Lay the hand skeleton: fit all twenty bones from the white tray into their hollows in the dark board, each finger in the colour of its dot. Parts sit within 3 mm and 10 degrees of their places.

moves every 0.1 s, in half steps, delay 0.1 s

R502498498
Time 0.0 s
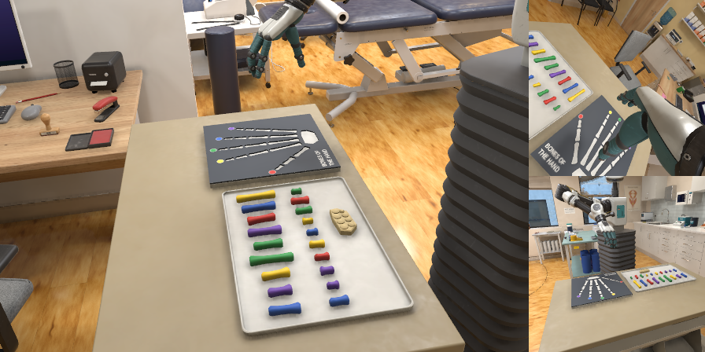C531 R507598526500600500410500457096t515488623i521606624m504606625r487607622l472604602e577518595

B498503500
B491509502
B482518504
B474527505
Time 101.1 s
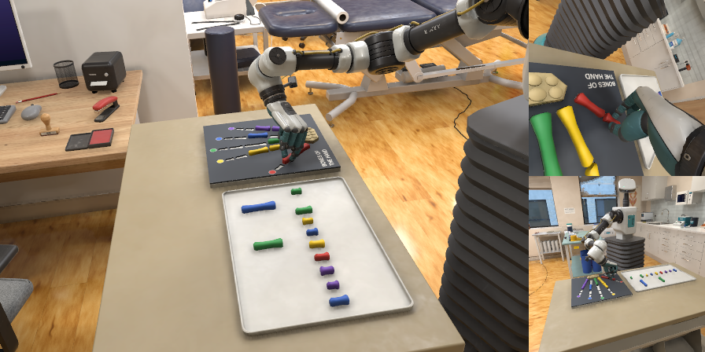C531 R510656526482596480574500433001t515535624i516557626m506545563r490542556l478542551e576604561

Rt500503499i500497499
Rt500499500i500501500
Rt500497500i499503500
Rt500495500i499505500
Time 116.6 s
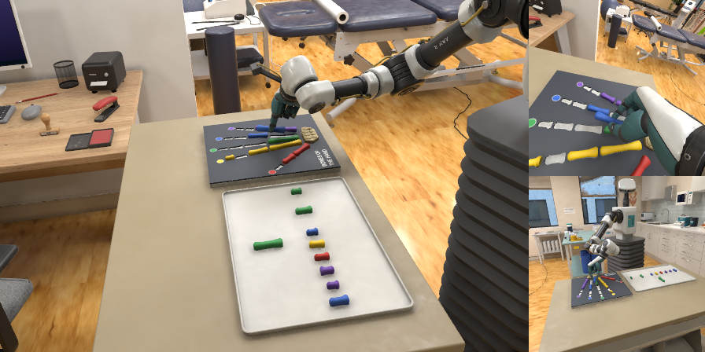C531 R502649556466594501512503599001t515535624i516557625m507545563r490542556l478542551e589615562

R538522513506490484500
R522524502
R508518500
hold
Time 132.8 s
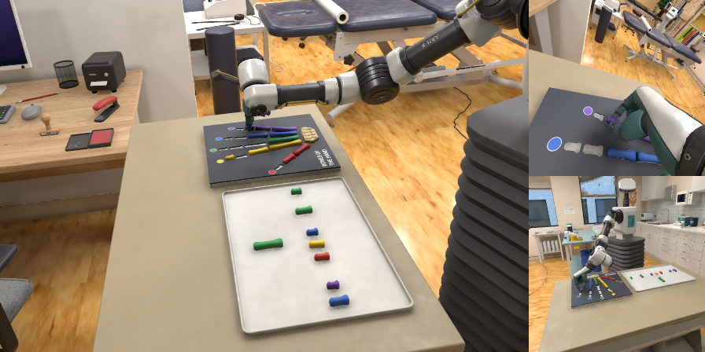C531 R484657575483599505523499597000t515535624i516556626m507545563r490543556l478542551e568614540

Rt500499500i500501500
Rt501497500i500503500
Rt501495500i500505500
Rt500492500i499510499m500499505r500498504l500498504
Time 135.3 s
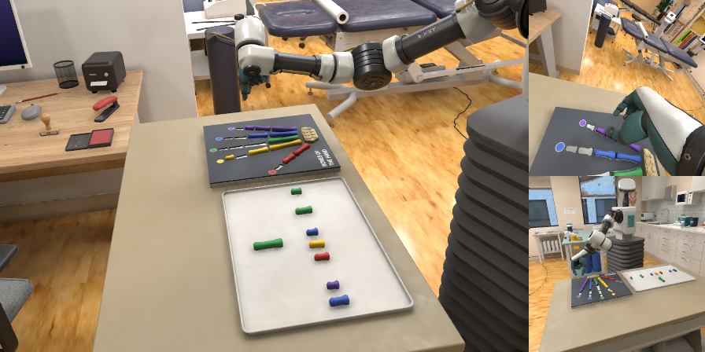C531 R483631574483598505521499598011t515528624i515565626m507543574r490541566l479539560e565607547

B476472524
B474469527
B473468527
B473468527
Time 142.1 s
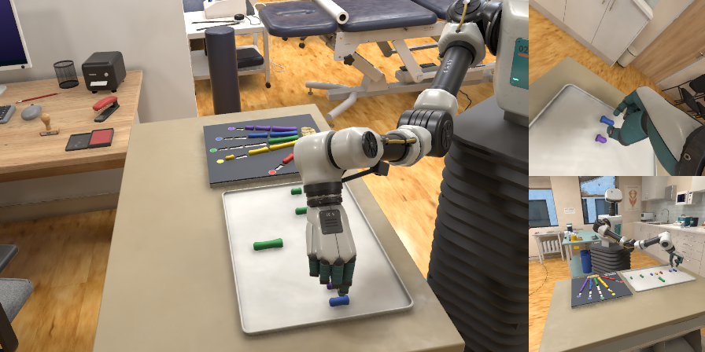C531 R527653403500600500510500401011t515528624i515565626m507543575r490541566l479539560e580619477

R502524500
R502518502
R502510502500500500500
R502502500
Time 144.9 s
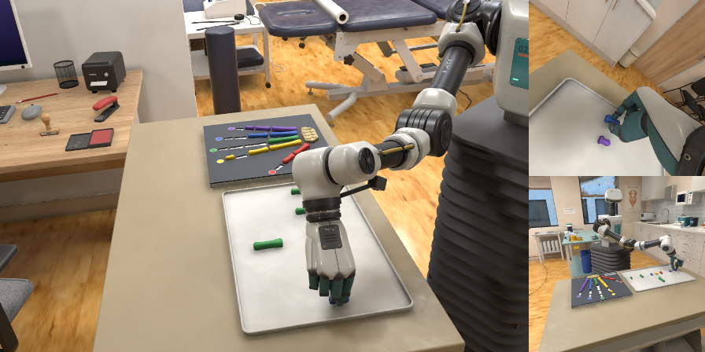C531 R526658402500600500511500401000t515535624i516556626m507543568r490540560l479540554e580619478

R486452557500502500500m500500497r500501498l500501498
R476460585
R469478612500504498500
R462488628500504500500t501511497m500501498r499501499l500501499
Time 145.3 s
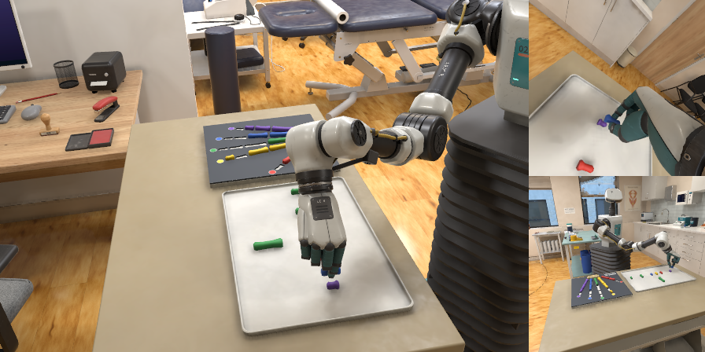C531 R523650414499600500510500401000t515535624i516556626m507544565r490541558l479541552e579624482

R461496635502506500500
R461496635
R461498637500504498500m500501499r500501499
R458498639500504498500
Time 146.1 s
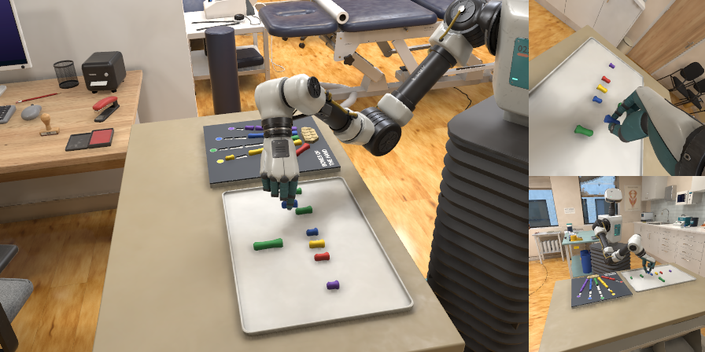C531 R507649466499600500504500400001t515535624i516555626m507545563r490543556l478541551e565639521

R461498637
R461496635500506498500
R461496635
R459496637500506500500
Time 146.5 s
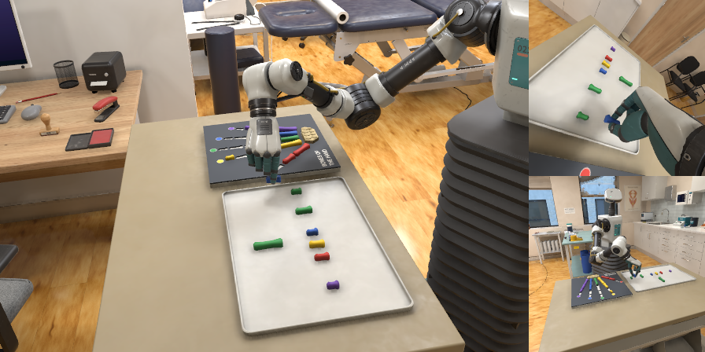C531 R499649492500600500500500400001t515535624i516555626m507546563r490543556l478541551e559635550

R461496635500506500500
R461496635500506500500
R461496635500506500500
R459496637
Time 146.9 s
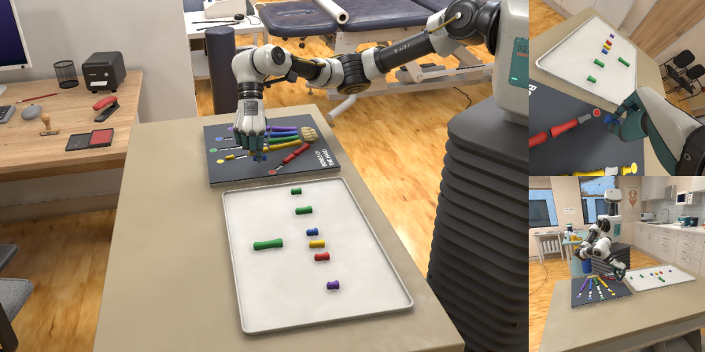C531 R490649518500600500497500400001t515535624i516555626m507546563r490543556l478541551e558622575

R461496635500506500500
R461496635
R465500624502506500500
R469504610
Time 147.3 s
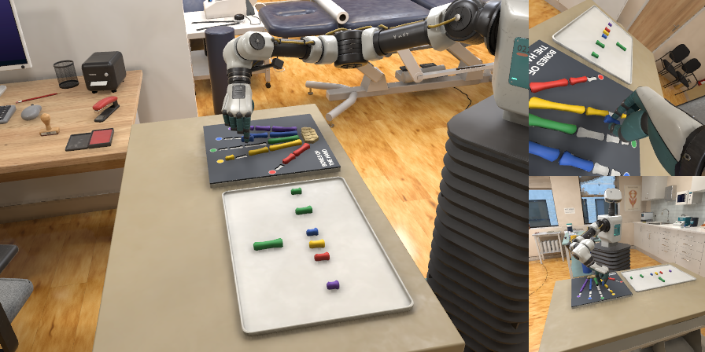C531 R482649545500600499493499400001t515535624i516555626m507546563r490543556l478541551e558608587

R477512587502504500500
R486520560t502512496i502489496
R495524532
R500520512
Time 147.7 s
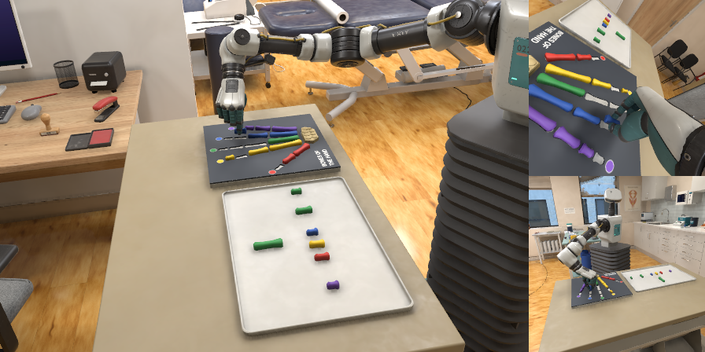C531 R477653560500600500491500400001t515535624i516556626m507546563r490543556l478541551e556606586

R504510501
hold
hold
hold
hold
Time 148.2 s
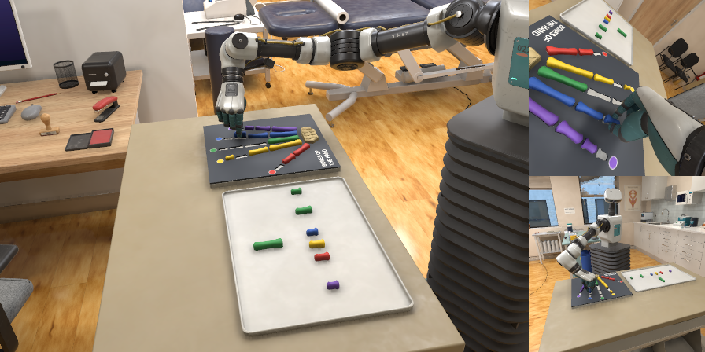C531 R477655561500600500491500400001t515535624i516556626m507545563r490543556l478541551e556608584

hold
R506496499
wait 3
R504498499500498502500
R504500499
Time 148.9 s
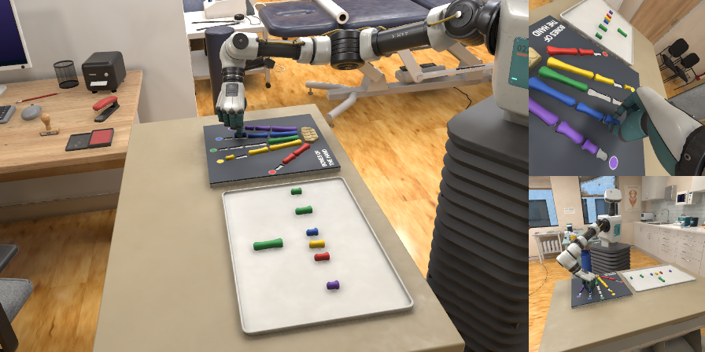C531 R477655561500600500491500400001t515535624i516556626m507545563r490543556l478541551e556608584

R504502501500498500500
R504502501
hold
R506498499
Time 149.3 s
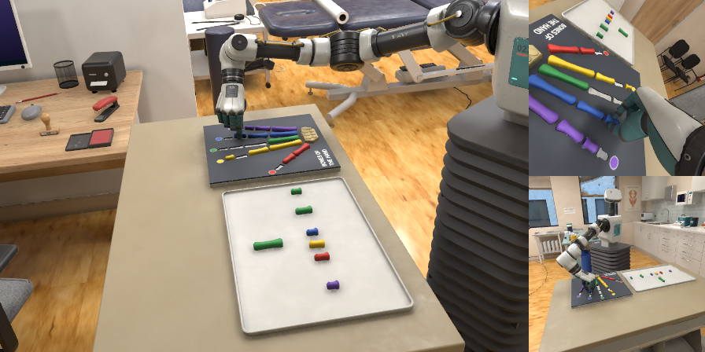C531 R477656561500600500492500400001t515535624i516556626m507545563r490543556l478541551e555608583

hold
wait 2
Rt501506498i501494498
Rt500501500i500499500
Rt500498500i500502500
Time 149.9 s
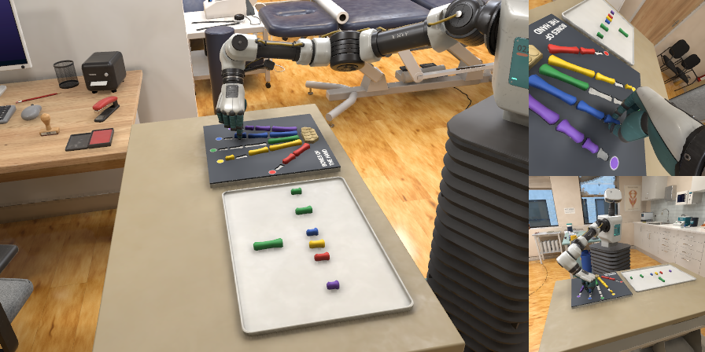C531 R477656561500600500492500400001t515534624i516556626m507545563r490543556l478541551e556608583

Rt500496500i499505500
Rt500493500i499511500m500500502r500499502l500499501
Rt500493500i498512500m500498507r500499504l500499504
Rt500498500i499511500m500499504l500499503
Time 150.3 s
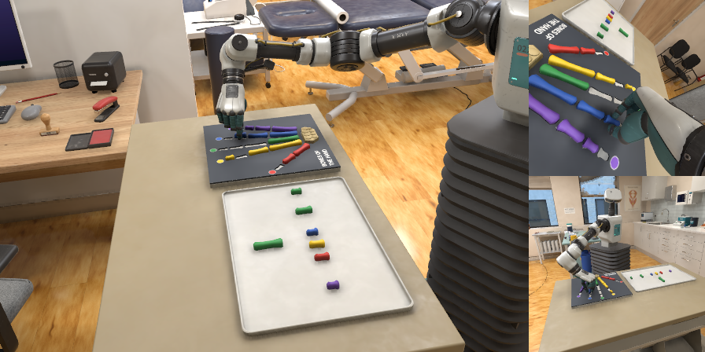C531 R477657561500600500492500400008t515530624i516559625m507545563r490542557l478541551e556608583

Rt500501500m499499506r500499506l501499505
R504490499m499500505l501499504
R504480499t500503500m500500506r500499505l501499504
R508468491t501507499i501494499m500500502r500500502
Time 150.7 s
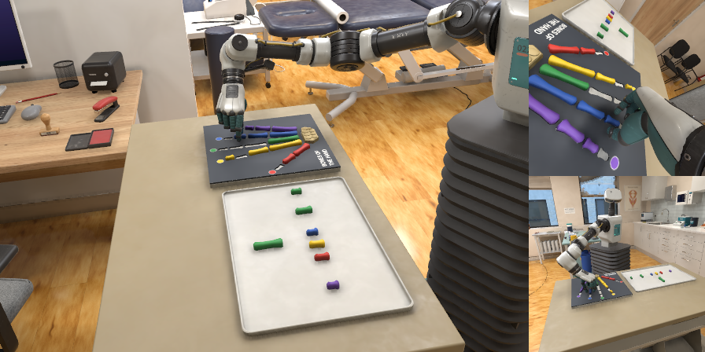C531 R477656561500600500492500400014t515527625i515570625m506544571r490541563l479539557e556608583

R514464476500498502500t501510497i501489498m500500498r500500498l500500498
R524468453502496502500t500499500i499500500m500500501r500500501l500500501
R534476429504494503500t500501500i500499500m500500501r500500501l500500501
R544484408503492505500t499494501i499502501m500500502r500500502
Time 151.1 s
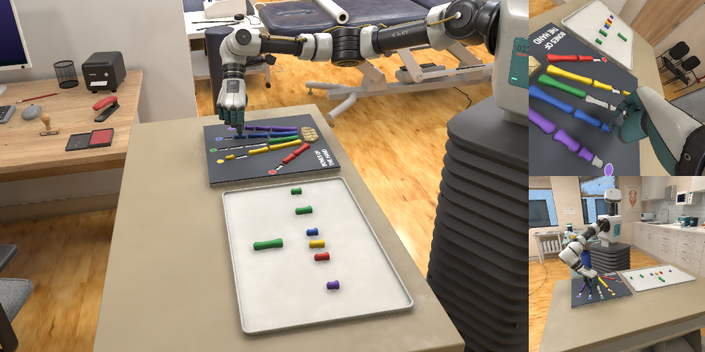C531 R479651557499600501494501400004t516535623i516563624m506543572r490540564l479539558e557606587

R555490392503490507500t500496501
R560494382503490507500
R563496377501492506500
R565498379499492508500
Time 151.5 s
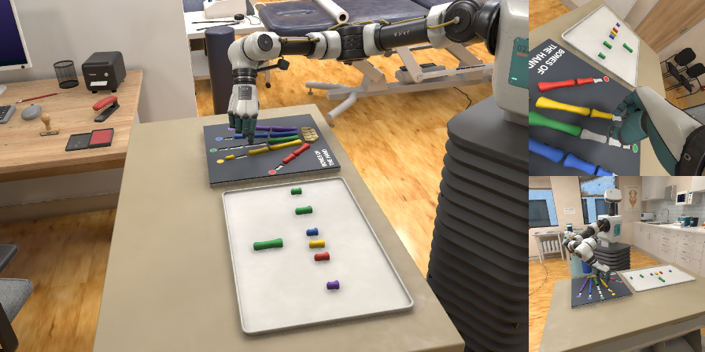C531 R488650538495600504499504400010t515529624i515566625m506543574r490540566l479539559e560606591

R564496383498492510500
R568498384496494510500
R570498382496494510500
R567500392496494510500
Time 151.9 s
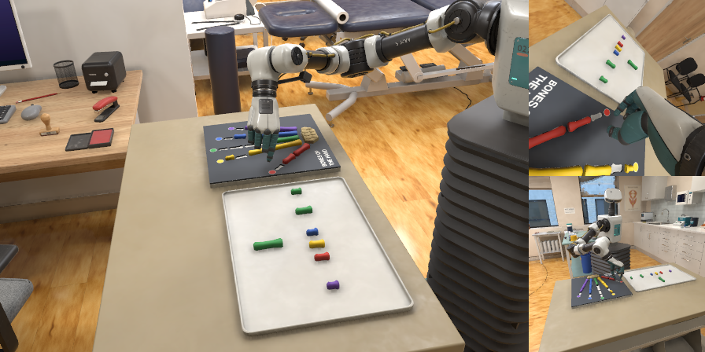C531 R499650515489599503504503400011t515528625i515566625m506543574r490540566l479539559e562617586

R563504401494496509500
R552512421495498507500
R540522442497498506500
R526526466
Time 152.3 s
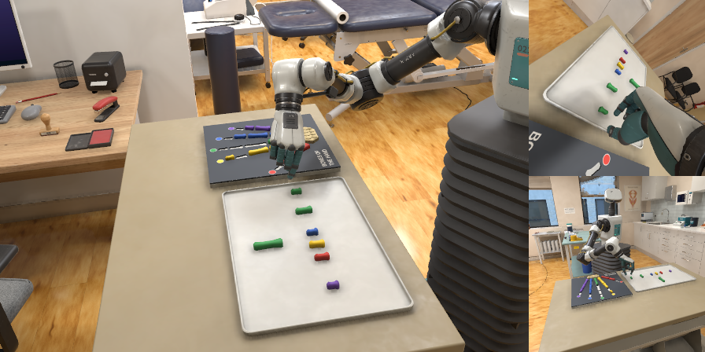C531 R511651496484599499506500400011t515528625i515566625m506543574r490540566l479539559e566635571

R513528484
R505524497
R502520500
R502514500
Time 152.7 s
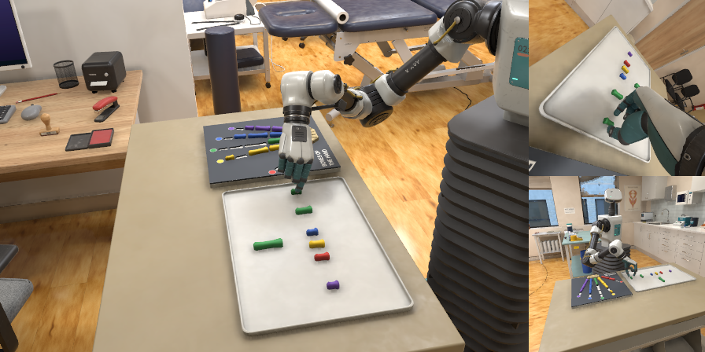C531 R514657491482598499507500400011t515528625i515566625m506543574r490540566l479539559e570642565

hold
hold
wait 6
R498500498t500506500i501495500
R498502498
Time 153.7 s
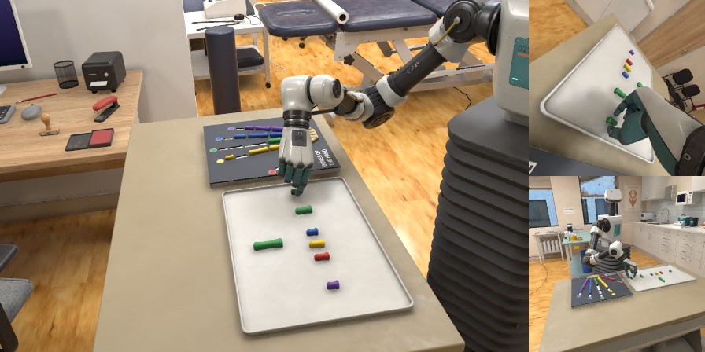C531 R514659491483598499507500400011t515528625i515566625m506543574r490540566l479539559e571643564

R498502498t500506500i501495500
Rt500505500i500495500
R502498500t500505500i500495500
Rt500505500i500495500
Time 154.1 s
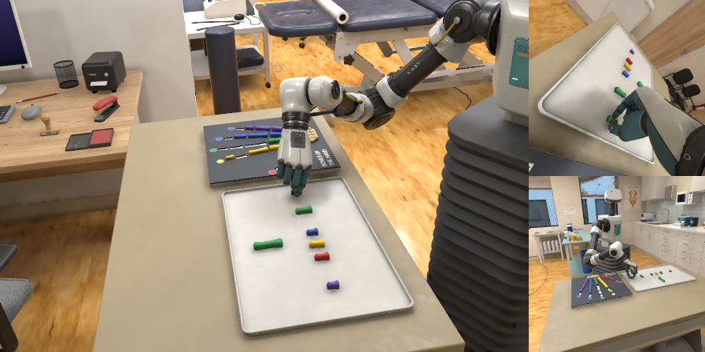C531 R513660491483598499507500400001t515535625i516560626m506543574r490540566l479539559e571643564

Rt500503499i500498499
Rt500506497i501493497m500500499r500500499l500500499
Rt501511496i502489496m500500497r500500497l501500497
Rt501512496i502489496
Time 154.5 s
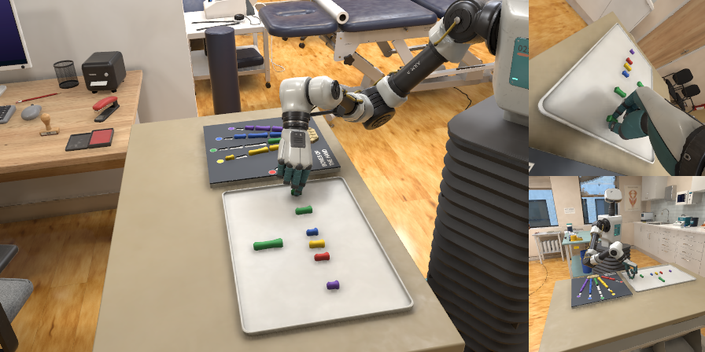C531 R513660491483598499507500400000t515537625i516558625m506544574r490540566l479539559e571643564

Rm500500497r500500497l501501497
R502488500m500500497r500500497
R502478502m500500497l500500498
R494460509m500500497r500500497l500500498
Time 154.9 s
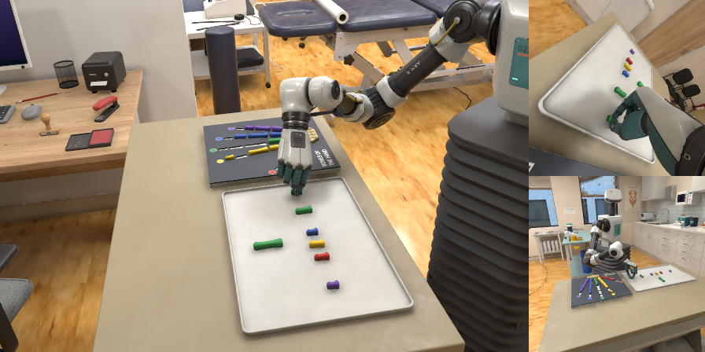C531 R513659491483598499507500400000t515538624i516557625m506544570r490540562l479540556e571643564

R485450520498498500500
R462452546m500500497r500501497l500501498
R439460571
R422476592m500500497r500501498l500501498
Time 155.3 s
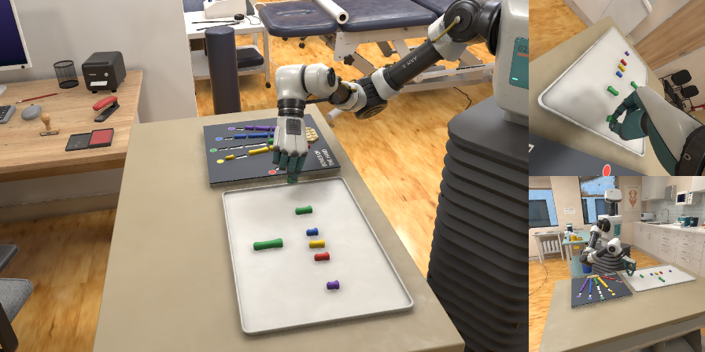C531 R510652495483598498508500400000t515538624i516557625m506544567r490540559l479540553e566635570

R414486603500498500500
R408494610
R406496612t502511496m500501498r499501499l500501499
R404496612502498502500
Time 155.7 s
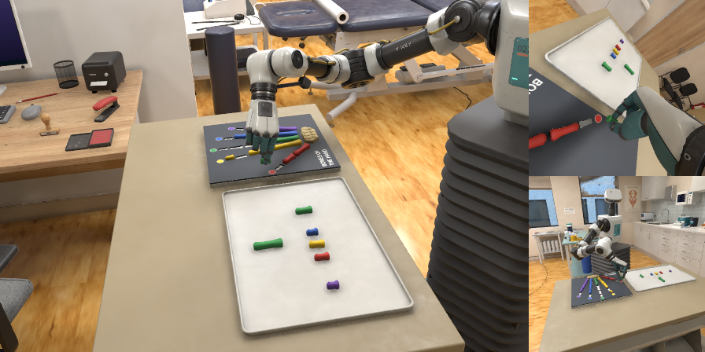C531 R493649514483599498509500400000t515538624i516557625m507544564r490541557l478541551e561619582

R407496610
R418498600
R431504588
R449512564
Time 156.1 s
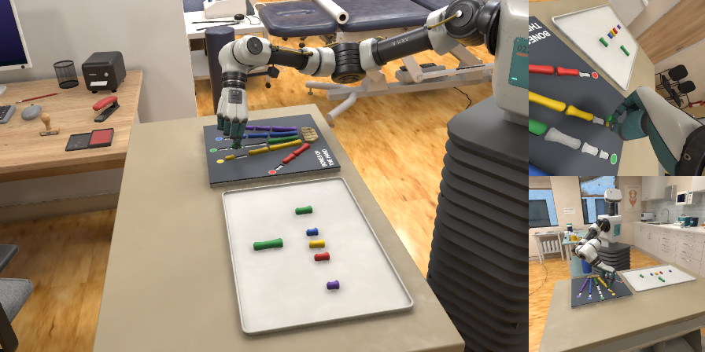C531 R475649536482598498510500400000t516538624i516557625m507545562r490542556l478542551e554614577

R464518545502498500500
R484522524
R497520508
R504514501
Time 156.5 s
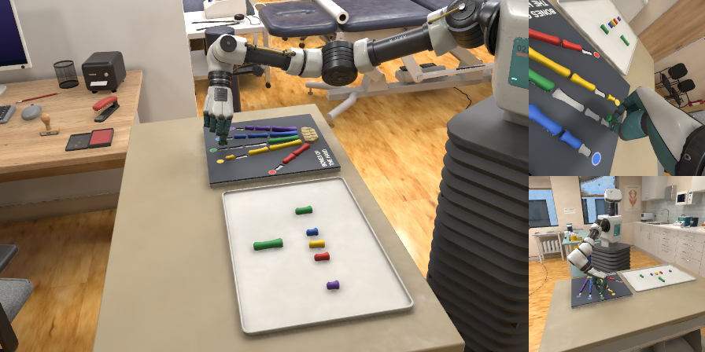C531 R466653546483598497511499401000t516538624i516557625m507545562r490542556l478542551e548611567

hold
hold
hold
hold
hold
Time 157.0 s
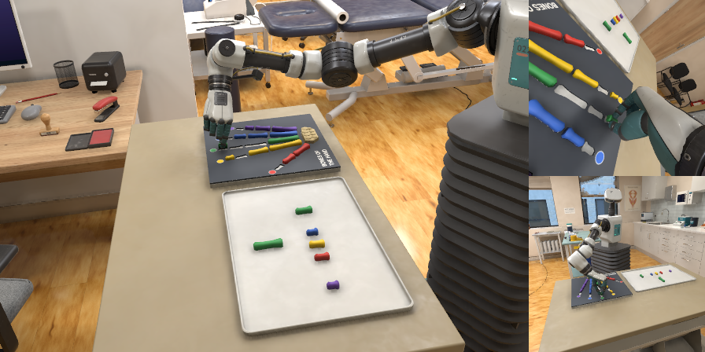C531 R466655546482598498511500401000t516538624i516557625m507545562r490542556l478542551e548611566

R506494499
hold
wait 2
R506498499500498500500
R504500499
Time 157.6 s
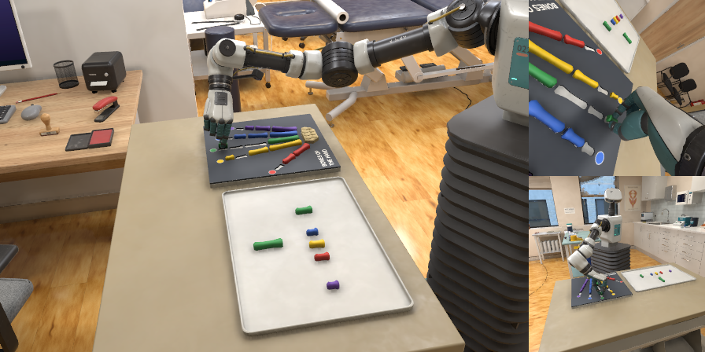C531 R466655546482598498511500401000t516538624i516557625m507545562r490542556l478542551e548611566

R504502499500498500500
R504502501
hold
hold
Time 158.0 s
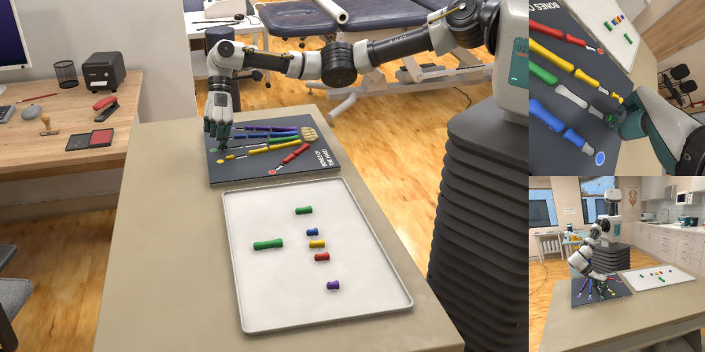C531 R466656546483598498512500401000t516538624i516557625m507545562r490542556l478542551e547611565

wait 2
R504494501500502500500
R504496501
R504498501
hold
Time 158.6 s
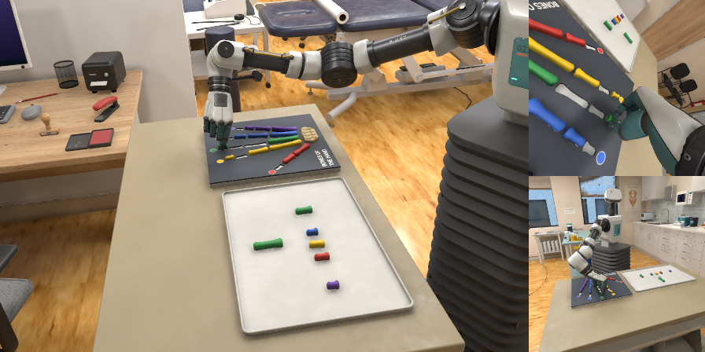C531 R466656546483598498511500401000t516538624i516557625m507545562r490542556l478542551e547611565

R506498499
hold
hold
Rt501508497i501492497r500501500
Rt500503499i500497499
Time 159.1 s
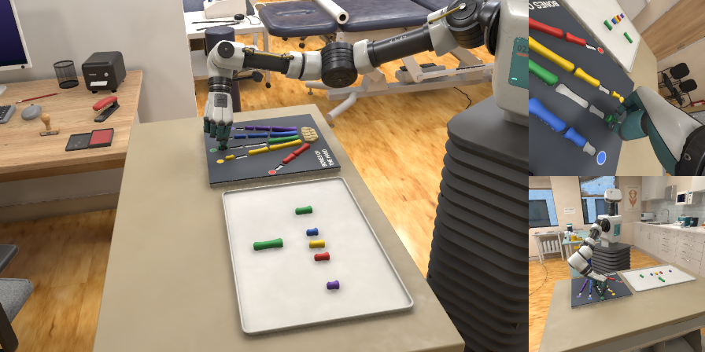C531 R466656546483598498511500401000t515537624i516557625m507545562r490542556l478542551e547611565

Rt500499500i500501500r500499500
Rt500497500i500503500r500499500
Rt500495500i499505500
Rt500492500i499509500m500499505r500500503l500498504
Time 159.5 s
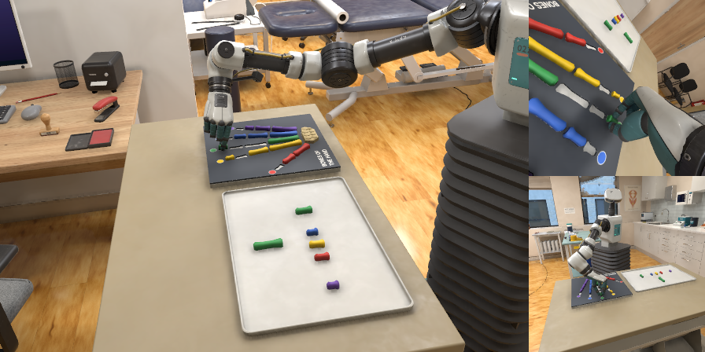C531 R466656546483598498511500401001t515535624i516558625m507545562r490542556l478542551e547611565

Rt500491500i499510500m500499504r500499504l500499503
R504496499t500492500i499508500m500499508r500499507l501498506
R504494499i499505500m500500505l501500503
R504484499t500498501i500500501m499500507r500500505l501499505
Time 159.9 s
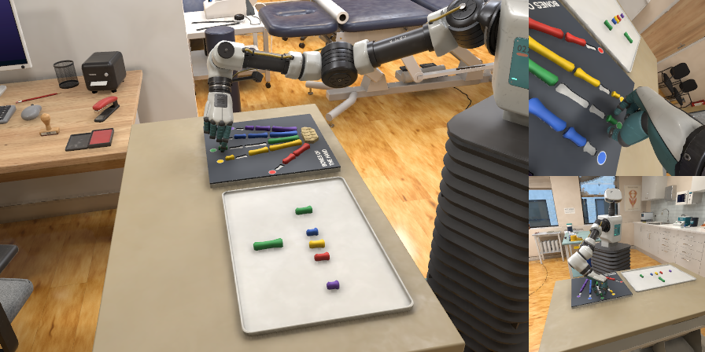C531 R466657546483599498511500401015t515526624i515568625m507543569r490541562l478540556e547611565

R507474497t501505500i501498500
R509464483t501511498i501493499m500500501r500500499l500499500
R516466464502498498500t500502500i500497500m500500501r500500501l500500501
R523472435505496497500t500501500i500498500m501500500r500500501
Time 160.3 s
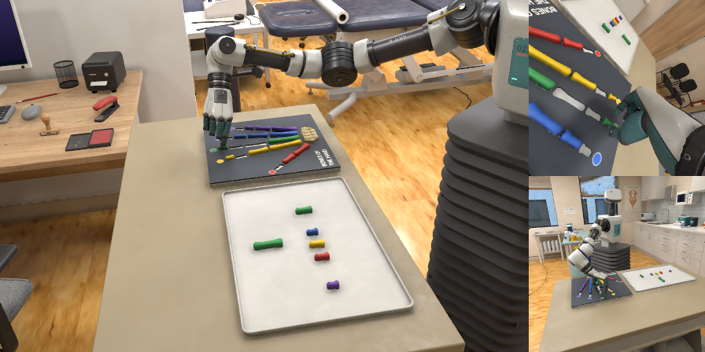C531 R466652544483598498511500401007t516532623i516566625m506543573r490541564l479539558e548611566

R529480410505496495500t499496501i499500501m500500501
R539486389507496495500t500502500i500497500
R545490380507496495500t500498500i499500500
R549494374505496497500
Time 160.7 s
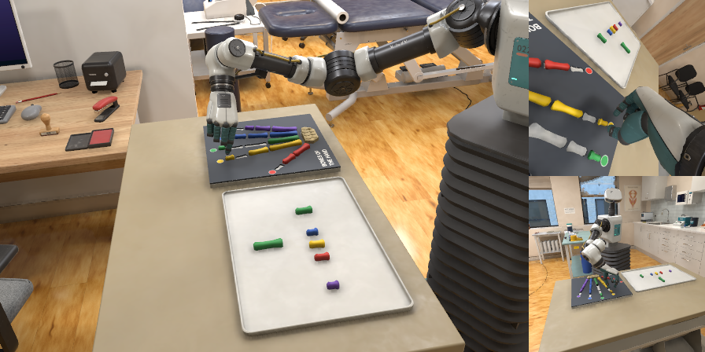C531 R472650527486599502514504401008t515530624i515564625m506543574r490541566l479539560e549616562

R552494373505498497500i500501500
R555496375505498497500
R560494374
R563496377502500498500
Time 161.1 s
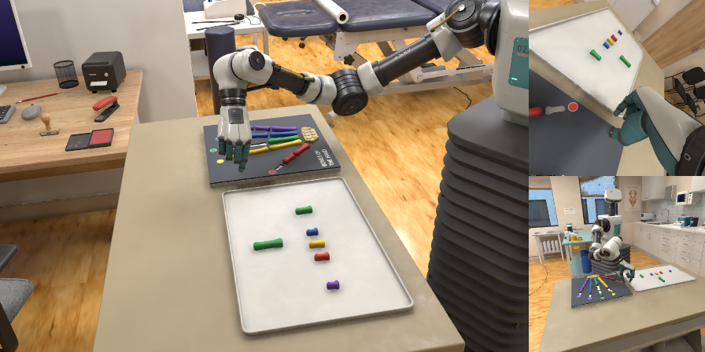C531 R482649503488599505516507402011t515528624i515565625m506543574r490541566l479539560e551625550

R565496381
R567498381500504500500
R568496382498504500500
R572498386498506500500
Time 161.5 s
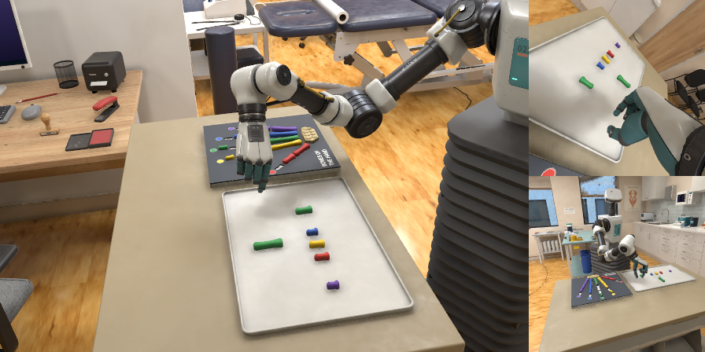C531 R494649480488599506514508401011t515528624i515565625m506543574r490541566l479539560e556633533

R576498387496506499500
R579500390494508499500
R581500394494510499500
R577502403494510499500
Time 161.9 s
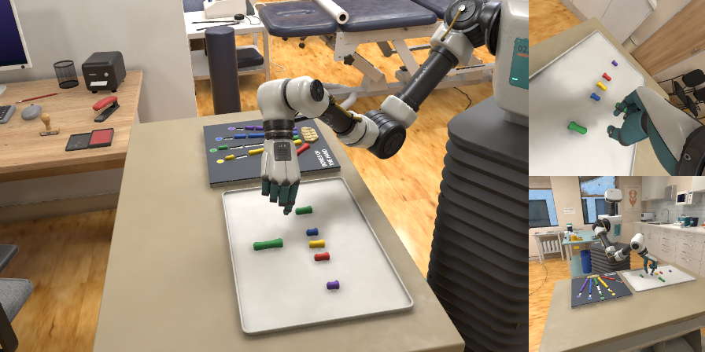C531 R508649459489599504510505401011t515528624i515565625m506543574r490541566l479539560e566638515

R569508416492510499500
R553516438494508499500
R539526458494506499500
R522528479
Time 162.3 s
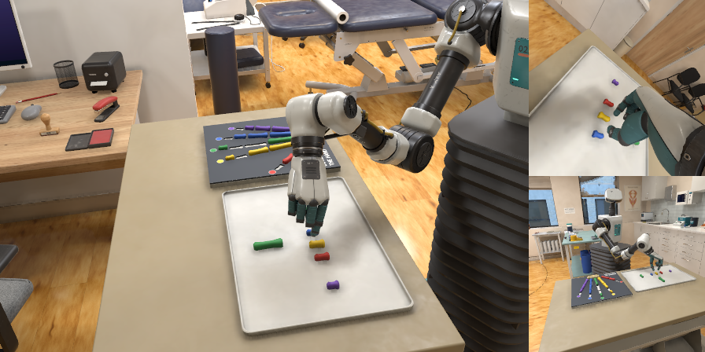C531 R520652443491600500504501400011t515528624i515565625m506543574r490541566l479539560e579642501

R511528494
R502520498500500500500
R502518500
hold
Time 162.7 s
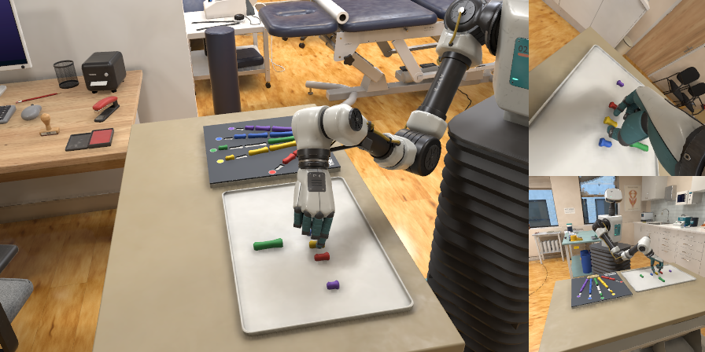C531 R521657442491600499503500400011t515528624i515565625m506543574r490541566l479539560e583644501

hold
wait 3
R500498500
hold
hold
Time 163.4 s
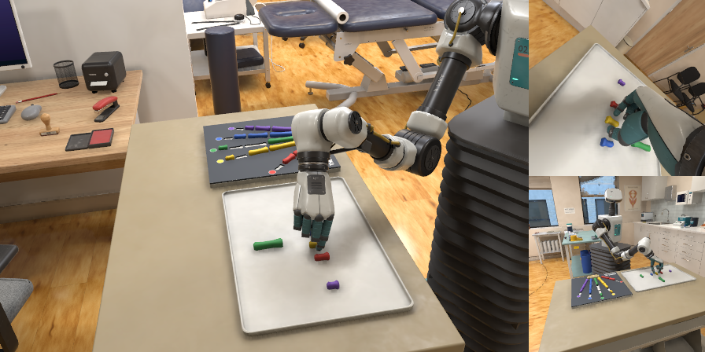C531 R521659442491600499503500400011t515528624i515565625m506543574r490541566l479539560e584644501

hold
R500500500t500504500i500496500
R498502498500502500500
R498502498t500504500i500495500
Rt500503500i501495500
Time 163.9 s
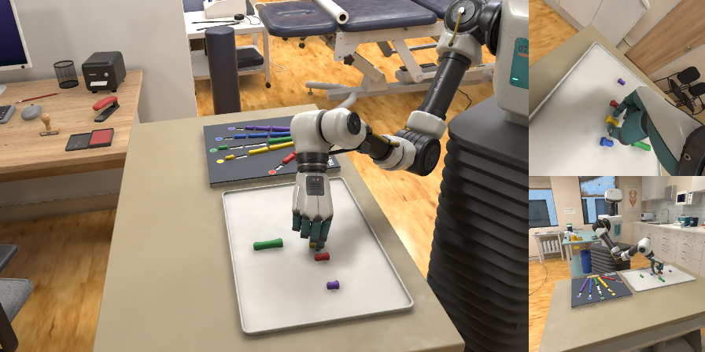C531 R521659442491600500502500400007t515531624i515562625m506543574r490541566l479539560e583644501

Rt500503500i501495500
Rt500503500i501495500
Rt499504500i500495500
Rt500503499i500496498
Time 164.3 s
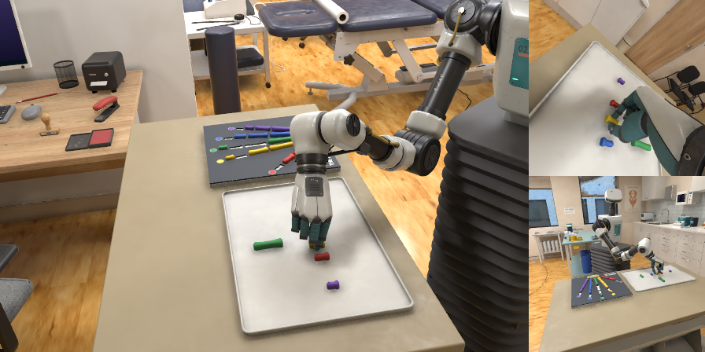C531 R520659442491600500502500400002t515534624i516558626m506543574r490541566l479539560e583644501

R502498500t501507498i501493497m500500498r500500498l500500498
Rt502511496i502489495m500500497r500500497l501500497
Ri501490496m500500497r500500497
R502498500t501511496i502490496m500500497r500500497l501501497
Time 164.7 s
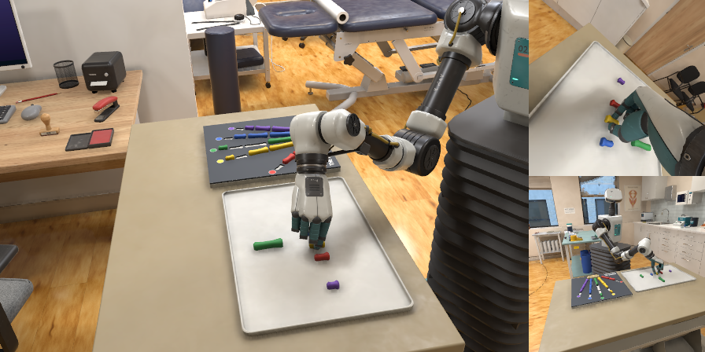C531 R520660442491600499502500400000t515535624i516556625m506544572r490541564l479539558e583644501

Ri502490497m500500497r500500497
Rt501511497m500500497r500500497l500500498
Rm500500497r500500497l500500498
R502498500
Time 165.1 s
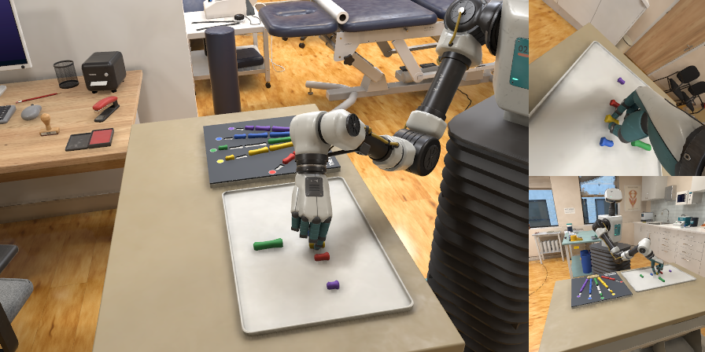C531 R520660442491600499502500400000t515535624i517556625m506544569r490541561l479540555e583644501

Ri501489496m500500497r500501497l500501498
R502494500
R504486501m500500497l500501498
R499472506
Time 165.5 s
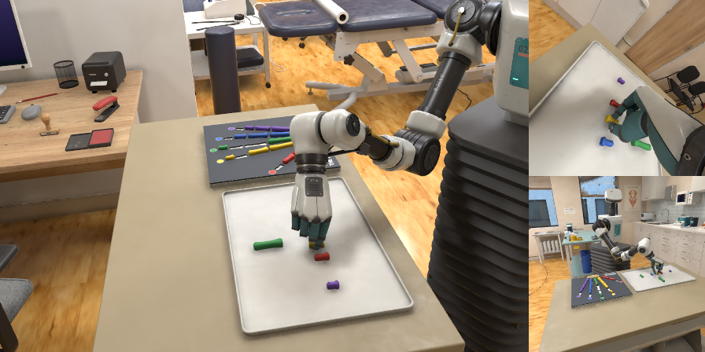C531 R520660442491600500502500400000t515535624i516556625m506544565r490541558l479541552e583644501

R494454513502498500500m500501498r500501499l500501499
R478448535504494501500
R459452562506488501500
R442468592506486499500
